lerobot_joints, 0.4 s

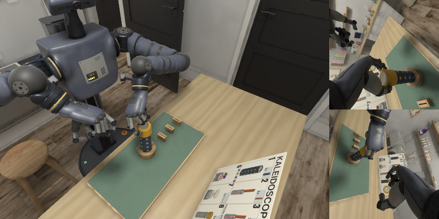R joints 129 64 -103 113 101 -64 -14, 511 -242 282, 32 -20 -93, 53 85 0, 31, tips 15 16 107, 16 79 108, 7 44 74, -10 40 66, -21 39 59. L joints 81 18 -65 108 63 -77 -3, 506 -66 181, 42 7 -91, -17 98 0, 47, tips 15 -14 125, 24 -76 125, 6 -77 125, -10 -42 56, -22 -42 51. Torso joints 645. Camera 869 -360 730, -47 54 -70, 75 66 1
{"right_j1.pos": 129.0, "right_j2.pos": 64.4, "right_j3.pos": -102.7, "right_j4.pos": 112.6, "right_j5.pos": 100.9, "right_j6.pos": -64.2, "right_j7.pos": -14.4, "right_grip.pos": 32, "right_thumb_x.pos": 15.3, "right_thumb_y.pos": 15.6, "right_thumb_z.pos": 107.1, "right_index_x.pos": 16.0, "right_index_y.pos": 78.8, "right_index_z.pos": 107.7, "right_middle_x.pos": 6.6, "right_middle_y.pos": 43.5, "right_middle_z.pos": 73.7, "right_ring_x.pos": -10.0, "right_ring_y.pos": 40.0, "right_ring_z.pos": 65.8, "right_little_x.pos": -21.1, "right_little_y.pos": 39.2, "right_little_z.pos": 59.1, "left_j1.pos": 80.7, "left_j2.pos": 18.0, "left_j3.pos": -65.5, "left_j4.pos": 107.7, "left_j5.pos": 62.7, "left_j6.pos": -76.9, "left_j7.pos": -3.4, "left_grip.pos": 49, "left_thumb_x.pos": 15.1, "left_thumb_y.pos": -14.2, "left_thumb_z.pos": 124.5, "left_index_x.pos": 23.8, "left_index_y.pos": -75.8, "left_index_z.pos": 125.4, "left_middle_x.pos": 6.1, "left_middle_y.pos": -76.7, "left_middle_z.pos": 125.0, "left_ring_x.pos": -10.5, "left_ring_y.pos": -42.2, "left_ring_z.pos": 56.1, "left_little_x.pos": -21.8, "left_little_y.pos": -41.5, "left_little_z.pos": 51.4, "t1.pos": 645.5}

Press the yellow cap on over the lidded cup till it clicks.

{"right_j1.pos": 128.8, "right_j2.pos": 64.2, "right_j3.pos": -102.8, "right_j4.pos": 112.2, "right_j5.pos": 101.0, "right_j6.pos": -64.1, "right_j7.pos": -14.7, "right_grip.pos": 32, "right_thumb_x.pos": 15.4, "right_thumb_y.pos": 15.5, "right_thumb_z.pos": 107.1, "right_index_x.pos": 15.3, "right_index_y.pos": 78.7, "right_index_z.pos": 107.7, "right_middle_x.pos": 6.6, "right_middle_y.pos": 43.5, "right_middle_z.pos": 73.8, "right_ring_x.pos": -10.1, "right_ring_y.pos": 39.9, "right_ring_z.pos": 65.8, "right_little_x.pos": -21.4, "right_little_y.pos": 39.3, "right_little_z.pos": 58.6, "left_j1.pos": 79.2, "left_j2.pos": 18.3, "left_j3.pos": -66.4, "left_j4.pos": 108.0, "left_j5.pos": 61.2, "left_j6.pos": -75.8, "left_j7.pos": -3.5, "left_grip.pos": 32, "left_thumb_x.pos": 20.0, "left_thumb_y.pos": -60.1, "left_thumb_z.pos": 108.0, "left_index_x.pos": 21.8, "left_index_y.pos": -51.4, "left_index_z.pos": 118.2, "left_middle_x.pos": 5.0, "left_middle_y.pos": -53.5, "left_middle_z.pos": 116.9, "left_ring_x.pos": -10.5, "left_ring_y.pos": -43.2, "left_ring_z.pos": 56.1, "left_little_x.pos": -21.2, "left_little_y.pos": -41.0, "left_little_z.pos": 51.7, "t1.pos": 645.3}
